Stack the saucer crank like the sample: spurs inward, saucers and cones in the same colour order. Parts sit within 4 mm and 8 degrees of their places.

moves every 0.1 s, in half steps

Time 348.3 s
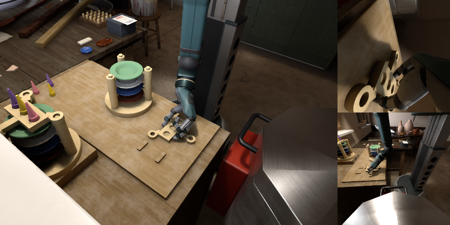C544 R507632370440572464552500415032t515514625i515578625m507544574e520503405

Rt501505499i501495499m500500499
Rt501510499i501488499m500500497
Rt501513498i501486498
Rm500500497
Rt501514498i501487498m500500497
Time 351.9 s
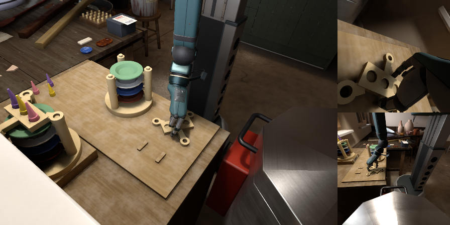C544 R509632375481598500500500400038t515510624i515582625m507544565e515491405

Ri500501500m500500506
R501500501500496503500t500501500m500500506
R501500501501486510500
R501500501497476518500
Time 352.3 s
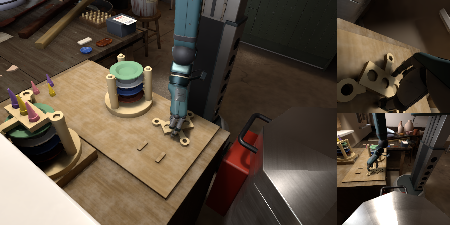C544 R509632375479598500502500400038t515510624i515583625m507543572e516491405

R504502502496468525500
R503502503495466528500
R503502503496472525500
R501502501496484517500t500505500i500495500
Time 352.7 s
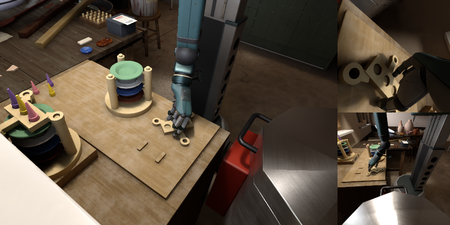C544 R509632375461592490526500404038t515510624i515583625m507543574e517494404

R500500500498494507500
Rt500505500i500495500
R500500500500500500500t500504500i500495500
Rt500504500i500495500
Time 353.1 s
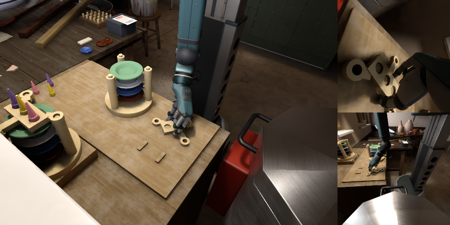C544 R509632375459590488529500404030t515515624i515577625m507543574e518494404

Ri500495500
Rt500499500i500498500
Rt500505499i500495499
Rt501511499i501489498m500500497
Rt501516498i501485497
Rm500500497
Rt501516497i502484497m500500497
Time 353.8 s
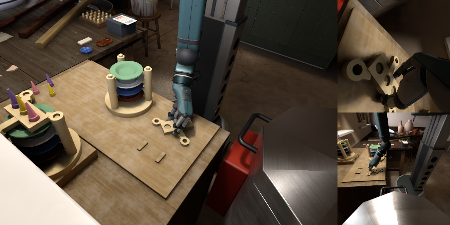C544 R509632375459590488529500404026t515518624i515574625m507543571e518494404

Rt501516497m500500497
Rm500500497
Rm500500497
hold
Rm500500497
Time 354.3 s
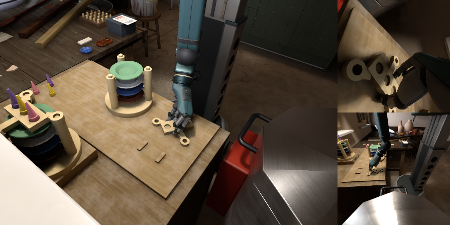C544 R509632375459590488529500404026t515518624i515573625m507544567e518494404

R500494500502504496500
R499484499502514487500
R495472497504524480500m500501498
R493464498506532473500
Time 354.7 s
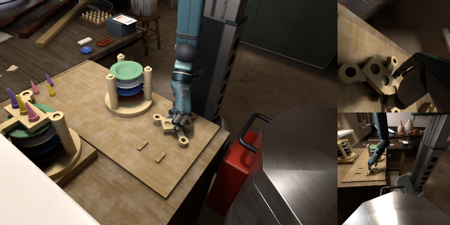C544 R508628375468594494517500402026t515518624i516574625m507544564e517490405

R496456498504530475500
R497448500
R496434504500506497500
R491414508500504500500
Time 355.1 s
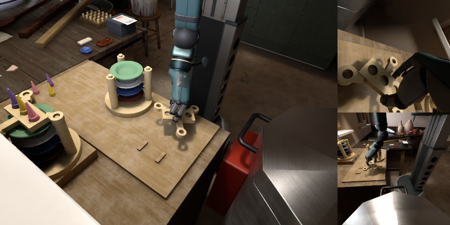C544 R508616376476597498506500400026t515518624i516574625m507545563e515478406

R481400514500508497500
R470398524500512497500
R457408536500518494500
R442422546500526494500
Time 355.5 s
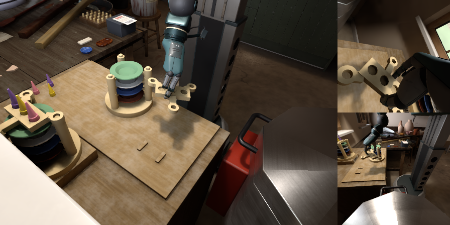C544 R501596382478598501495500400026t515518624i516574625m507545563e512458413

R429440555499532493500
R420458563501536492500
R414474568501538492500
R411484571499540493500
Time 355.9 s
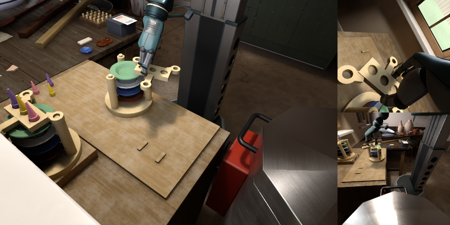C544 R487588393484599505473500404026t515518624i516574625m507545563e501448422

R408490571496542493500
R409492572496542493500
R422496563498536494500
R443504547499526496500
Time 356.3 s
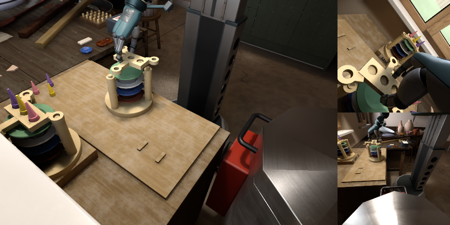C544 R469587408492599506444500417026t515518624i516574625m507545563e489446432

R464508529499516499500
R482506513
R494502505500502500500
hold
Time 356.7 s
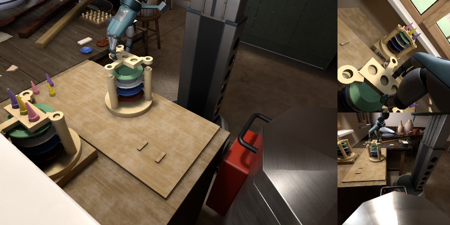C544 R465588411493600506440500420026t515518624i516574625m507545563e485447435

R500498500
R500506500
R500518500497502500500
R501524501497504500500
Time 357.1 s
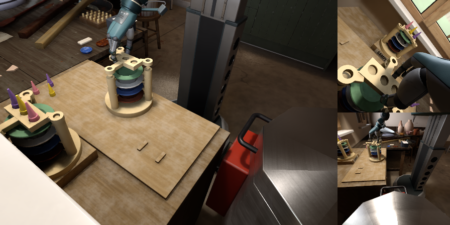C544 R465591411493600505439500421026t515518624i516574625m507545563e484449434

R501520501497502500500
R500514500
R500512500
R500510500
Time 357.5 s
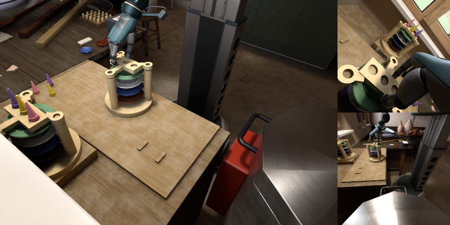C544 R465594411493600504439499421026t515518624i516574625m507545563e483453433

hold
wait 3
Rt501508499i500492499
Rt501500500i500499500
Rt500498500i500502500
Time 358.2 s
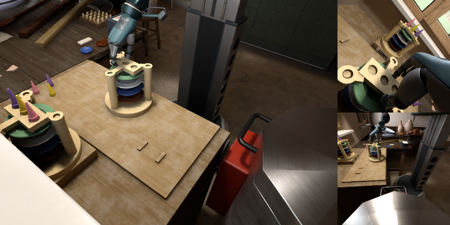C544 R465594411493600504439499421027t515518624i515574626m507545563e483454432

Rt500496500i501504500
Rt500493500i500508500m500499503
Rm500500506
Rt500497500m500498507
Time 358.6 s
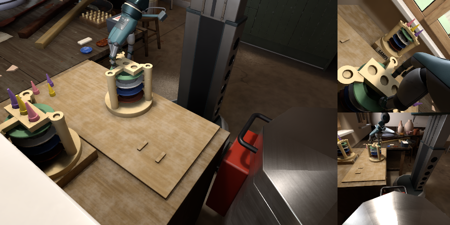C544 R465594411493600504439499421036t515512624i515581626m507544566e483454432

Ri500501500m500500506
R496486501m500500505
R489460502500504500500m500501504
R461456510499510499500
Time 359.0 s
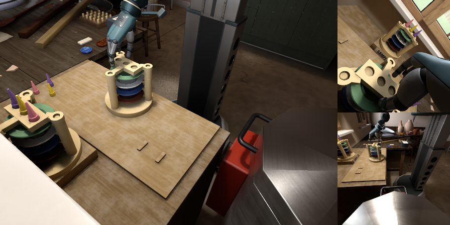C544 R464591411493600504438499422037t515511624i515583626m507544573e483450434

R422478523499522499500
R392504532497528497500t500512500i499489500
R380522534497530497500
R379528535497528497500t500511500i500488500
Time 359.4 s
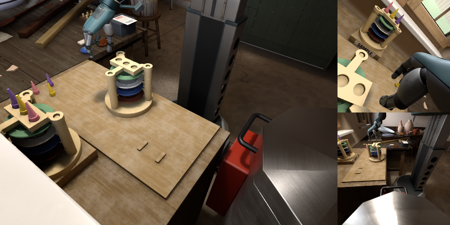C544 R445590416495600504425499434026t515518624i515575626m507544574e476450443

R380530536497528497500t500509500i500493500
R379530538499526499500t500502500i500494500
R379530538499524499500t500503500
R379530538497524500500i500496499
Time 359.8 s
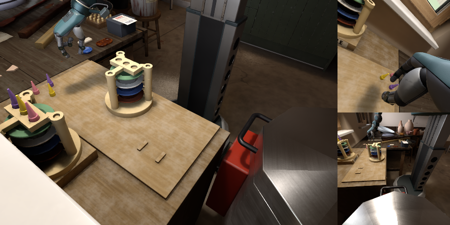C544 R420596423499600503413501450016t515525624i515567626m507544574e466459451

R380530539497522500500t500506499i501492498m500500499
R386538537497520500500t500502500i500500499m499500500
R392552534497518500500i500502500
R416564526497514500500
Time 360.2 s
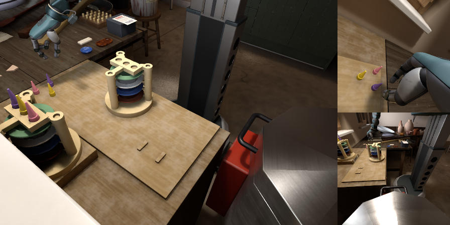C544 R396605430500600501407501463012t515528624i515564625m506544574e458473458

R452568515
R483552507
R496526504
hold
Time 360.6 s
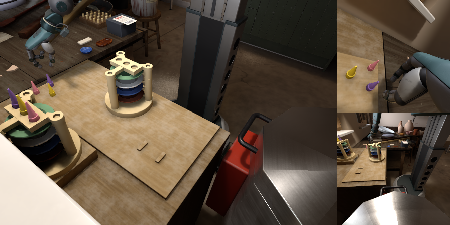C544 R389615432501600501406501467013t515527624i515566625m506544574e456486459

hold
hold
R504524480500498500500
R506548465500494500500
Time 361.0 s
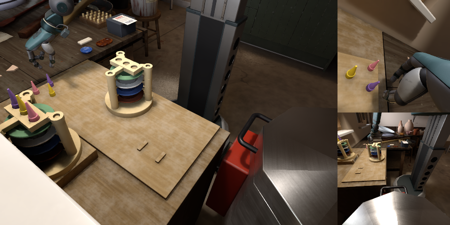C544 R389615432500600500406500466013t515527624i515566625m506544574e456488459

R505560469
R502554485
R502534496
hold
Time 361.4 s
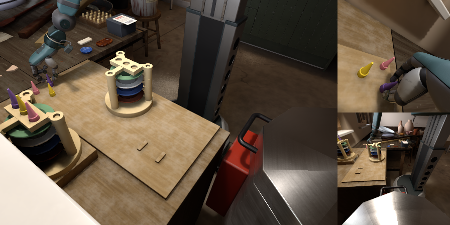C544 R390627427501600500407501464013t515527624i515566625m506544574e457499457

hold
R500500500t500505500i500497500
hold
R500500500500500500500t500505500i500496500
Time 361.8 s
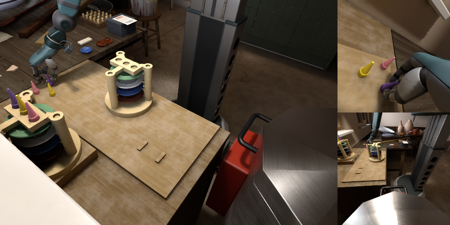C544 R390628427500600500407500464008t515531624i515564625m506544574e457499457

Rt500505500i500496500
R500500500t500504500
Rt500504500i500496500
Rt500505500i500496500
Rt500503499i500498499
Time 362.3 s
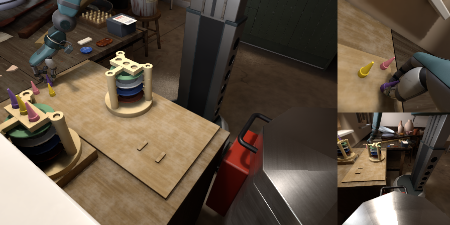C544 R390628427500600500407500464002t515535625i515560626m506544574e457499457

Rt500504499i500497499m500500498
Rm500500497
Rt501505499i501495499
Rm500500497
hold
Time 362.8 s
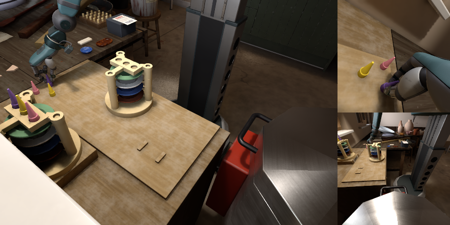C544 R390628427500600500407500464002t515536625i516560625m506544570e457499457

R500496500
R503472500t500505498m500500498
R509442498500498500500
R532416493500496500500
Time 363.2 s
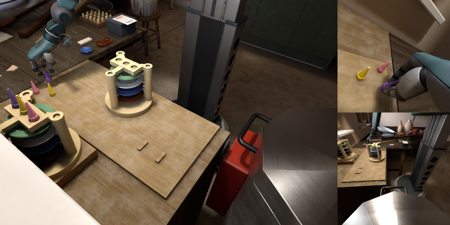C544 R391619427500600500407500463002t515536624i516560625m506544569e457493457

R555406489500494500500
R582416484500492500500
R602430479501488499500
R612444479501486499500
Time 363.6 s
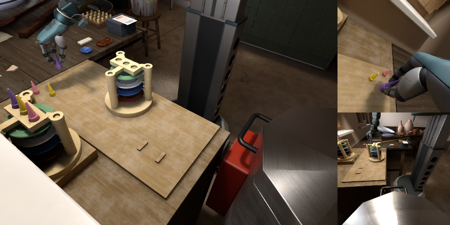C544 R409603423499600500410499457002t515536624i516560625m506544568e461470453

R616448477500486497500
R618450476500486497500
R618450476500484497500
R618452476500482500500
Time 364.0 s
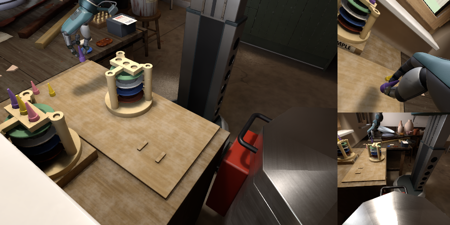C544 R433592419500600500415500447002t515536624i516560625m506544568e470455448

R618452476500480500500
R616452475501480499500
R612456476500478497500
R592480480500482497500
